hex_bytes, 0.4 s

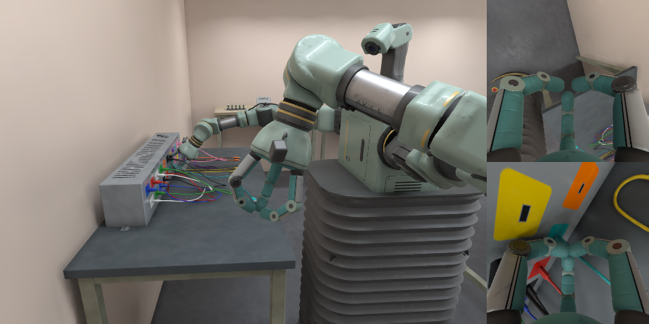R -318 442 1313, -62 79 -1, 79 62 0, 0, tips 0 -6 130, 7 5 131, -7 4 131. L 18 223 437, -36 93 -10, -89 -38 -26, 12, tips 0 14 132, 12 -7 132, -12 -7 133. Base. Camera 487, 0 30 95, 100 2 0

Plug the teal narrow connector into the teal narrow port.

80782A761800800800D7980078E8038258178137CE81D81669B7B68627D769AB5BE92800800800800800800800800800800800800
